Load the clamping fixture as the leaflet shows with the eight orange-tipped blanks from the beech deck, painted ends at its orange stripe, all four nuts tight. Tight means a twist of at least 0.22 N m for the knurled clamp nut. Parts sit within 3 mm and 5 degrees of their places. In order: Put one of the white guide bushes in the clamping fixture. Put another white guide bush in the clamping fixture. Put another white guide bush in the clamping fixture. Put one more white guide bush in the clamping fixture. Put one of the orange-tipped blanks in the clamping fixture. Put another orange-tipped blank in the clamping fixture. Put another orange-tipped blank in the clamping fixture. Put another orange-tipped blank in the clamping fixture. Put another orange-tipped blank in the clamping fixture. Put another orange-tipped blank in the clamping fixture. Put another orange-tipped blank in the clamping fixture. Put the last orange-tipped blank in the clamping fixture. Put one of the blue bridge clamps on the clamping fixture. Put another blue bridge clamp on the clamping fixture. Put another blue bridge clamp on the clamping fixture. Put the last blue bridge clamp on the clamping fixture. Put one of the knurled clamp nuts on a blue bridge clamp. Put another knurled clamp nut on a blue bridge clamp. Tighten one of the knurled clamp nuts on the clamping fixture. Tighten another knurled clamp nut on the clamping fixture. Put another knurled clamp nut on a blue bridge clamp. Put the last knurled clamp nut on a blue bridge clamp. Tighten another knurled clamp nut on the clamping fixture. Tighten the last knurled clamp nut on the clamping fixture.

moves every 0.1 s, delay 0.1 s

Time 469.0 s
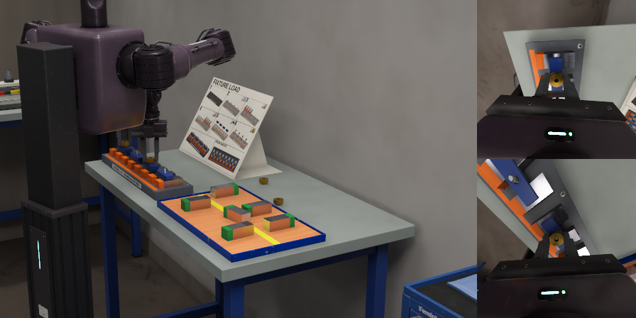C516 R429665837500600500598500479027e484567797 L401665888500600500599500515027e333569879

R499500496500557500500e498499501 L500499498500558500500
R499500496500557500500e498504501 L500499498500558500500
R499500496500557500500e498504501 L500499498500557500500
R499500497500557500500e498500501 L500499498500557500500
R499500497500557500500e498500501 L500499498500557500500
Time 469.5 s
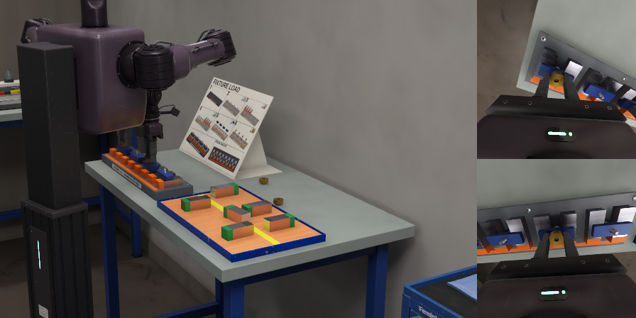C516 R429665837500600500527500404027e484568797 L401665888500600500559500419027e333568879

R499500497500557500500e498499501 L500499498500557500500
R499500497500557500500e499501501 L500499498500557500500
R499500497500556500500e498499501 L500499498500557500500
R499500498500557500500e499502501 L500499498500557500500
R499500498500556500500e499501501 L500499498500557500500
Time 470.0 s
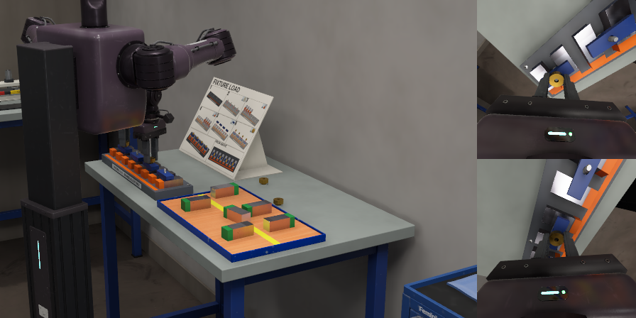C516 R429665837500600500427500432027e484568797 L401665888500600500455500410027e334567879

R499500498500552500500 L500499498500553500500
R499500498500544500500e498500501 L500499498500545500500
R499500498500527500500 L500499498500527500500
Re498496501
hold
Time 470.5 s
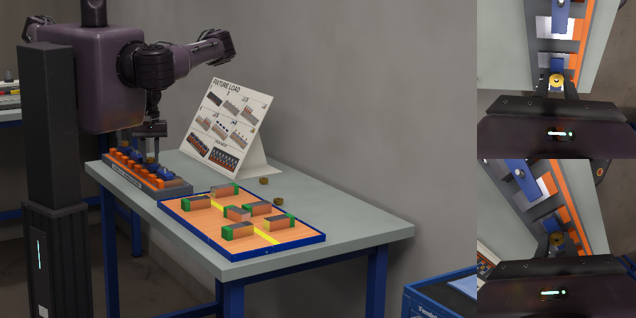C516 R429665837500600500401500489027e484567797 L401665888500600500410500456027e334566879

R499500498500500500500
hold
R499500498500500500512 L500499498500500500512
hold
hold
hold
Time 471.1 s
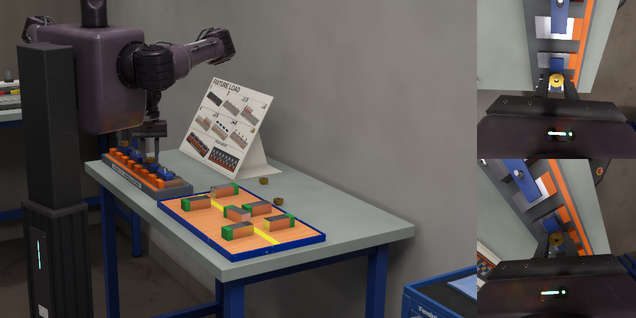C516 R428665837500600500401500489039e484567797 L401665888500600500410500456027e334566879

hold
hold
R501499499500497500500 L500499499501497500500
R501499499500480500500 L500500499501480500500
R500499499500462500500 L500499499500462500500
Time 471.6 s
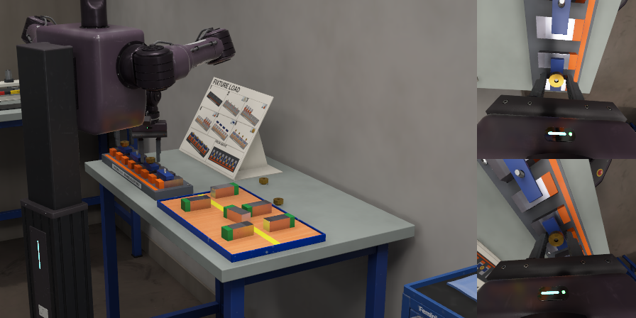C516 R429665837500600500403500476039e483566797 L401665887500600500417500444039e334566879

R500499498501451500500e493484502 L499499499500451500500e503500501
R500499499501445500500 L499499499500446500500
R500499499500443500500 L500499499500443500500
R500500498500443500500e488481502 L500499498500443500500
R500500498500443500500 L500499499500443500500
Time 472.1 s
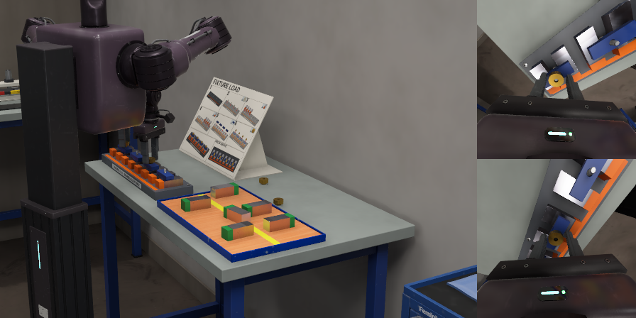C516 R429665837500600500469500405039e479556798 L401665888500600500503500400039e333568879

R500499499500443500500e492490501 L500499498500443500500e501501501
R500499499500443500500e497498501 L500499498501443500500
R500499498500443500500e498499501 L501499499501443500500
R500499498501443500500e501501500 L500499499500442500500
R500499499501443500500e501503500 L500499499500443500500
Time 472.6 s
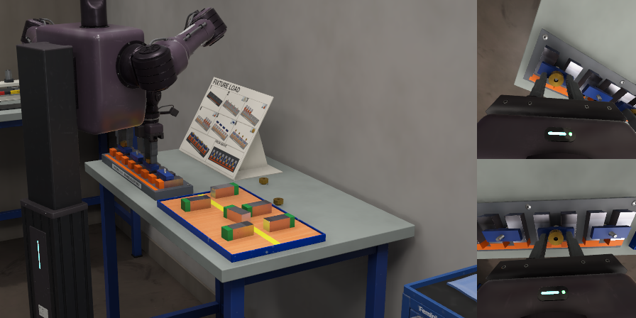C516 R429665837500600500562500422039e477553798 L401665888500600500585500447039e333568879

R500499499500443500500e498501501 L499499498500443500500
R500499499500443500500e498500501 L500499498500443500500
R500500499500443500500e500502501 L500499499500443500500
R500500498500443500500e497499501 L500500499500443500500
R500499498500443500500e499499500 L500499499500443500500
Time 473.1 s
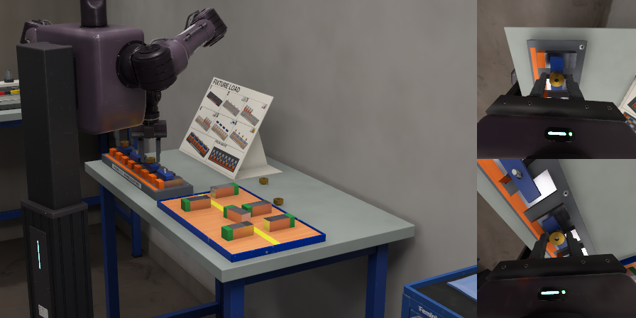C516 R429665837500600500596500529039e477553798 L401665888501600500580500560039e332570879

R500499499500443500500e500500500 L500499498500443501500
R500499499500443500500e498500501 L500499498500443501500
R500500499500443500500e499501501 L500499499500443500500
R500500498500443500500e502503500 L500499499500443500500
R500499498500443500500e500500500 L500499499500443500500
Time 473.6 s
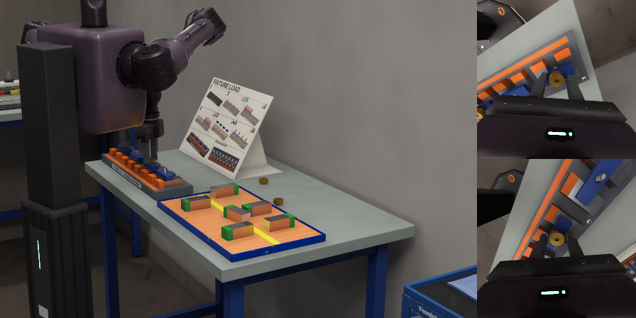C516 R429665837500600500518500598039e477553798 L401665888500600500483500599039e332571879

R500499498500443500500e497499501 L500499498500443500500
R500499499500443500500 L500499498500443500500
R500500499500448500500 L500499498500448500500
R500499498500456500500 L499499499500455500500
R500499498500473500500 L500499499500473500500
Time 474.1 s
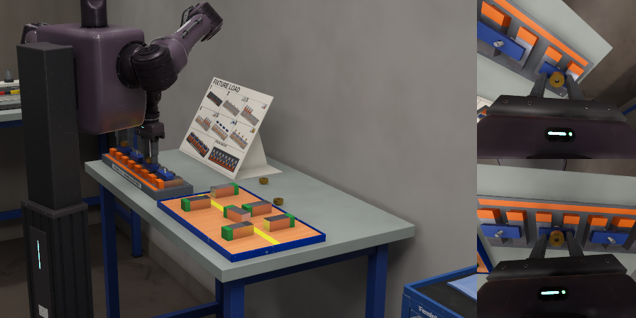C516 R428665837500600500427500568039e473548798 L401665888500600500408500539039e332572879

L500499498500491500500
hold
hold
L500499499
hold
R500499499500500500478 L500499499500500500478
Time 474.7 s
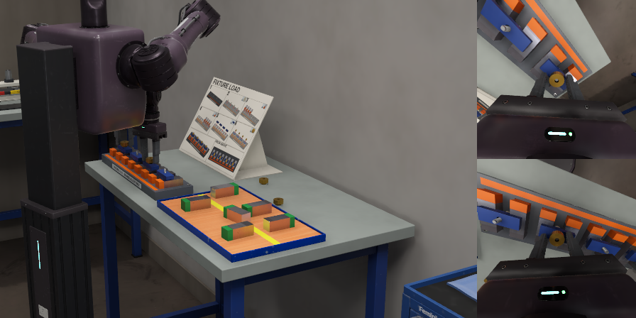C516 R429665837500600500422500563039e472547798 L401665888500600500405500532039e332572879

hold
L500499498
R500500498
hold
hold
hold
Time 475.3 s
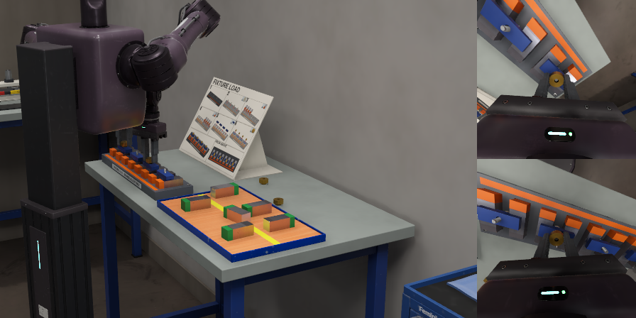C516 R429665837500600500422500563027e472547798 L401665888500600500405500532027e332572879

hold
R500500498500510500500 L500499499501510500500
R500500498500528500500 L500499499501528500500e502498501
R500500498500542500500 L500499499500542500500
R500500498500550500500 L500499499500550500500
R500500498500553500500e506511500 L500499499500554500500e503497501
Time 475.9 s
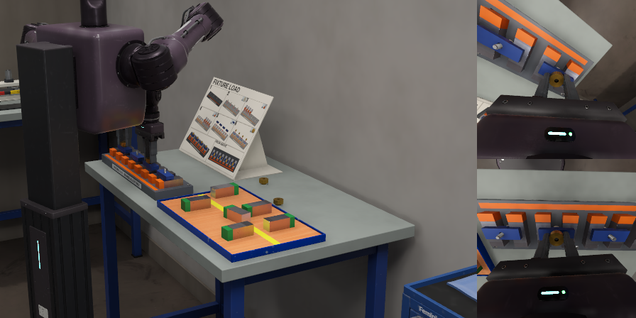C516 R429665837500600500459500591027e476553798 L401665888500600500430500571027e332572879

R500500497500555500500e512521499 L500499498500555500500
R500500497500555500500 L500499498500555500500
R500500497500555500500 L501499498500555500500
R500500497500555500500 L501499498500554500500
R500500497500554500500 L500499498500554500500e503497501
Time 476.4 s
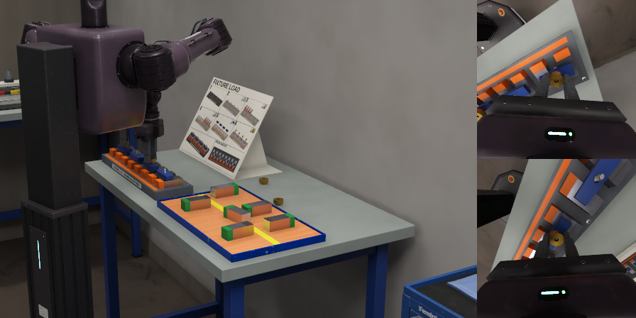C516 R429665837500600500558500581027e482563798 L401665888500600500526500596027e333571879

R500500497500554500500 L500499498500555500500
R500500497500555500500e501508500 L500499498500555500500
R500500497501555500500 L500499498500555500500e502497501
R500500497501555500500e500501500 L500499497500555500500
R500500497500555500500 L500499497500555500500
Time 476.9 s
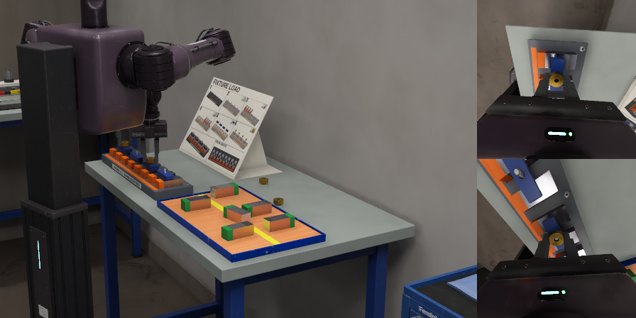C516 R429665837500600500600500491027e484568797 L401665888500600500597500526027e333569879

R499500497500555500500e499501501 L500499497500555500500
R499500497500555500500e499499501 L500500497500555500500
R499500497500554500500e499498501 L500500497500555500500e502497501
R499500497500555500500e499502501 L500500497500555500500
R499500497500555500500e499500501 L500500497500555500500
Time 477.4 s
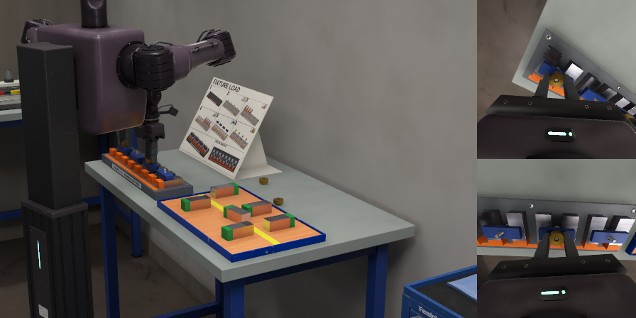C516 R429665837500600500551500414027e484568797 L401665888500600500578500437027e333569879

R499500497500555500500e498501501 L500500498500556500500
R499500497500556500500e498501501 L499500498500556500500
R499500497500554501500e500501500 L499500498500553500500
R499500497500549501500e500500500 L499500498500549501500
R499500497500537500500 L499499498500537501500
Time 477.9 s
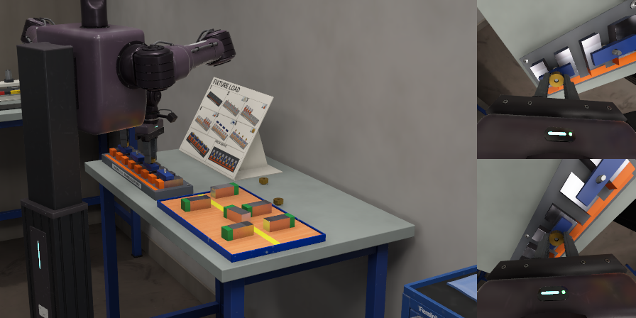C516 R429665837500600500447500415028e484568797 L401666888500600500479500402027e334567879

R499500497500519500500 L500499498500519500500
hold
hold
hold
hold
R499500498500501500510 L500499498500502500511
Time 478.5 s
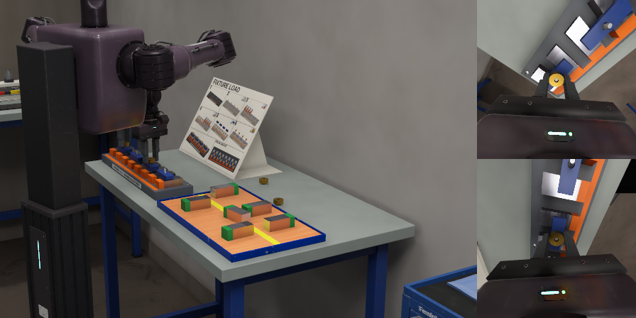C516 R429666837500600500428501431029e484569797 L401666888500600500457500410028e334567879

hold
hold
hold
hold
R500499498
R500493498e499491500 L500495499
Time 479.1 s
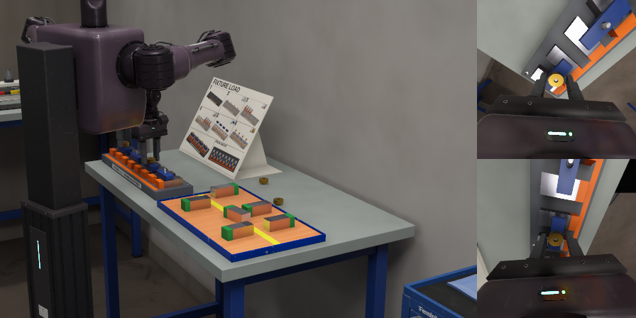C516 R429666837500600500427501431039e484569797 L401665887500600500456500410039e334567879

R501482498e498478499 L500487499
R507478493500500500500e505476494 L498482500
R515482484e516484487 L496483502
R526489473e529492478 L495489503
R538496464e535494470 L496495503
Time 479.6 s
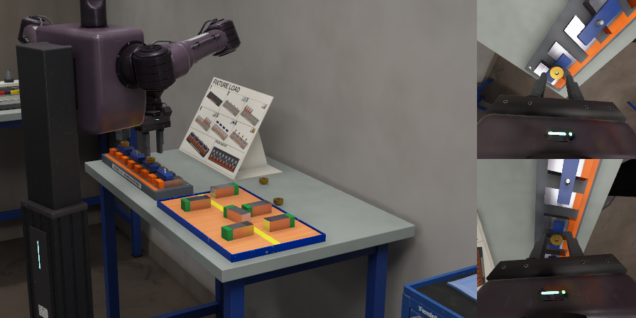C516 R433658832500600500427500431039e487560794 L399659889500600500455500411039e331566878

R544501458e539495462 L497499502
R545503456e538497456
R541502458e533497455
R536501463e526497457
R527501472
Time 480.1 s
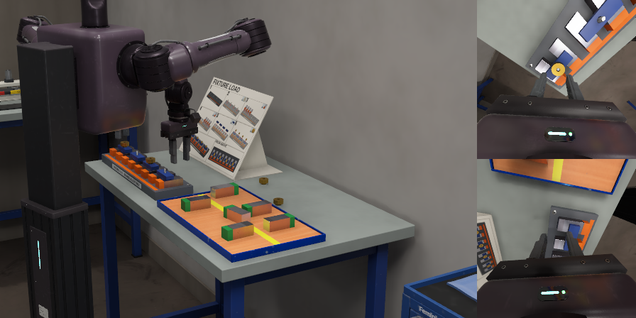C516 R458658808500600501427500431039e510557767 L399659890500600500455500411039e330566877

R516501482
R508501491
R503500497
hold
hold
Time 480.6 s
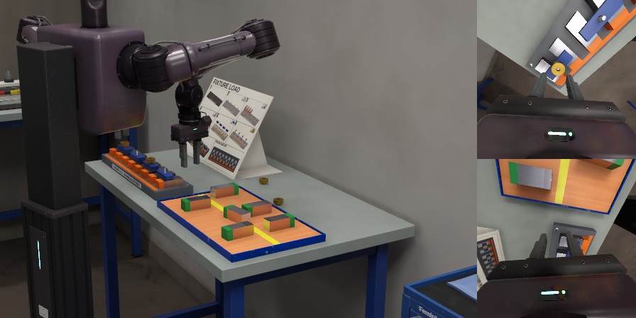C516 R463659804500600500427500431039e513557761 L398659890500600500455500411039e330566877

hold
hold
R500500498 B500501500
B497508500
B491521500
B486534500
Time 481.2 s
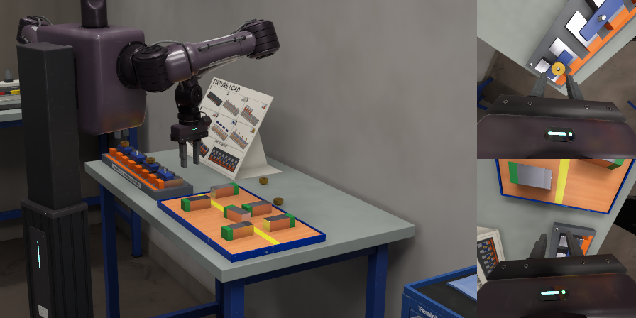C516 R462659804500600500427500431039e509557762 L397658890500600500455500411039e326566879

B484541500
B484541500
B486535500
B491522500
hold
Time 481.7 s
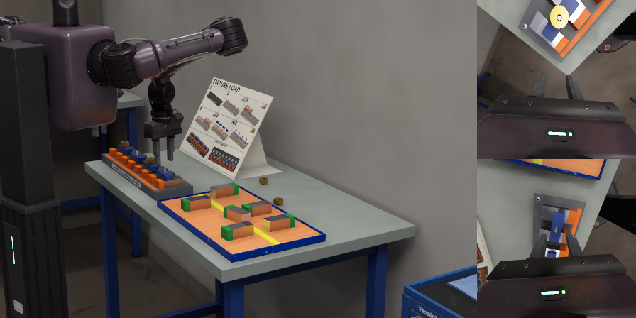C516 R439658814501600500427501431039e490557770 L374659900501600500456500410039e307566887

hold
hold
hold
hold
hold
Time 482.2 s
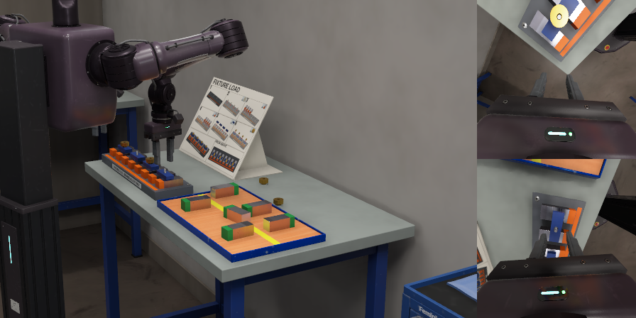C516 R441659813500600500427500431039e491557770 L377658899500600500455500411039e307566887

hold
hold
hold
hold
R505500499500499500503
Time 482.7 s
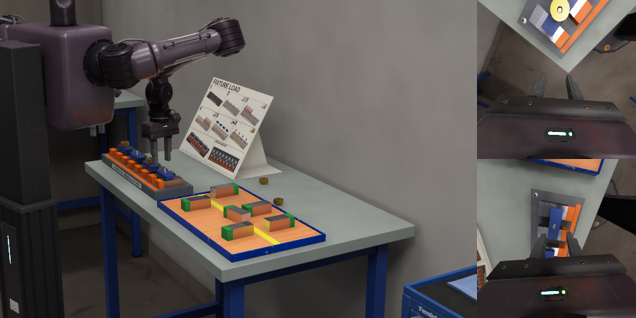C516 R440659813500600500427500431039e490557770 L376659899500600500455500411039e307566887

R512501500
R526504501500497500500
R541507501500495500500
R552509502500493500500
R558510504501490500500e505499478
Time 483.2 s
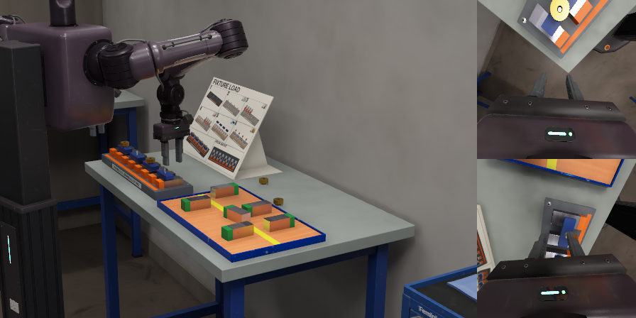C516 R454661814500600500432500427042e494558760 L375659899500600500455500411039e307566887

R559510506501489500500
R559510508500490499500
R559510510500491499500
R559510512500492500500
R559510514e500513511
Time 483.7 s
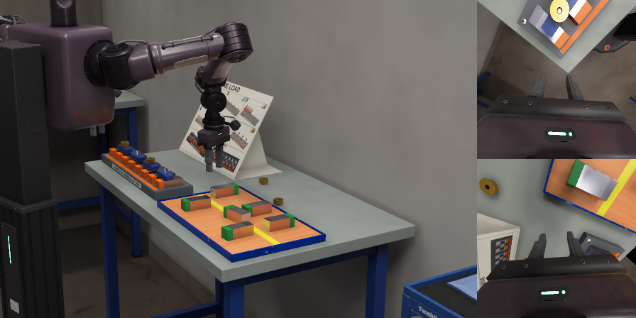C516 R487667819500600500446500416042e495560756 L376659899500600500455500411039e307567887

R557510516e498516519
R553509518501500499500e496518524
R547508519e494520527
R535507516e493518526
R522504511
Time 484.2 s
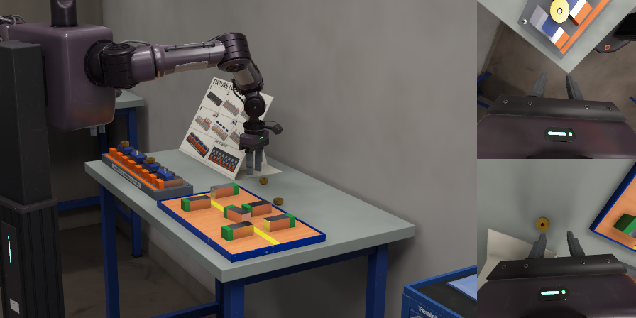C516 R516673829500600500448500414042e493569767 L376659899500600500455500411039e307566887

R510501505
R502499501
hold
hold
hold
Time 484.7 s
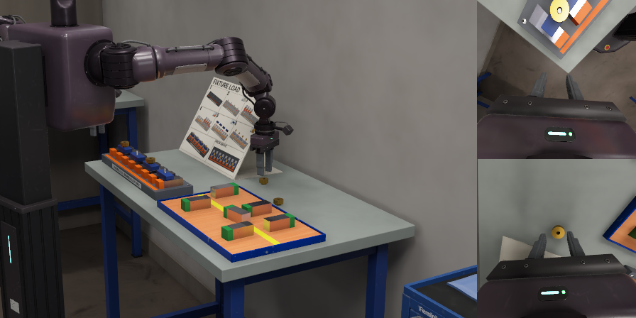C516 R520673831500600500448500414042e492570770 L376659899500600500455500411039e307567887

hold
hold
R499500499
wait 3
R498504497
R498509495
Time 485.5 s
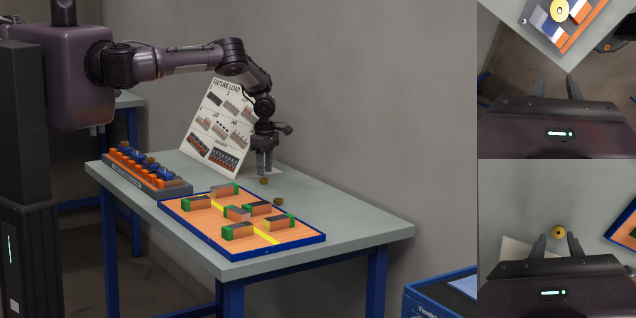C516 R520674831500600500448500414042e492570770 L376659899500600500455500411039e307567887

R498513496
R499514497
R500511498
R500506499
R499502499
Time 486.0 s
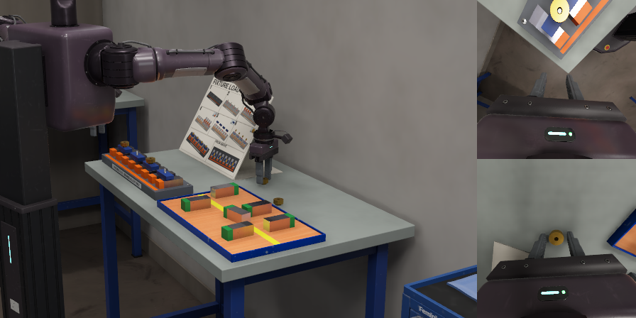C516 R520681831500600500448500414042e492574770 L376659899500600500455500411039e307567887

hold
hold
hold
R500499499500500500477
hold
hold
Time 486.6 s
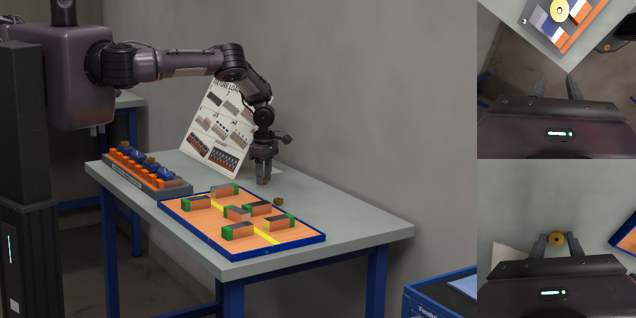C516 R520681831500600500448500414042e492574771 L376659899500600500455500411039e307567887

hold
hold
hold
R497494496
R493484493
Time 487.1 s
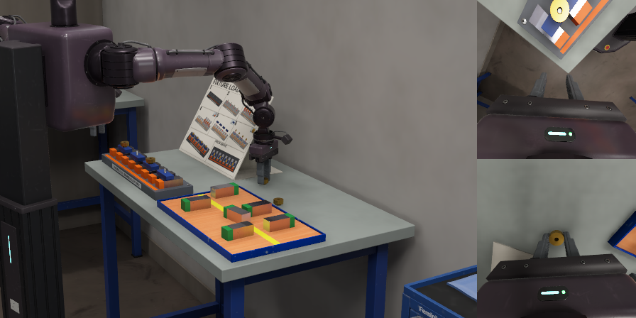C516 R520680830500600500448500414029e492574770 L376659899500600500455500411039e307567887

R482477486500498500500
R465476477500494500500
R452480478500482500500e506481473
R445486484499464501500e501481488
R444491494499452501500e498485501
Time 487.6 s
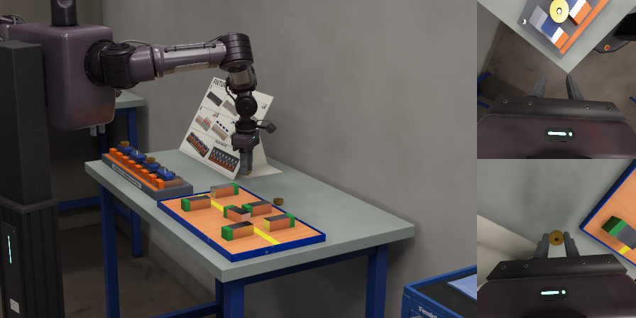C516 R503670822501600501467501406029e496566757 L376658899500600500455500411039e307566887

R448494503499448500500e495488514
R453495509499448500500e493487521
R457495511500448501500e491487524
R460494512500448501500e488487528
R463494515500448500500
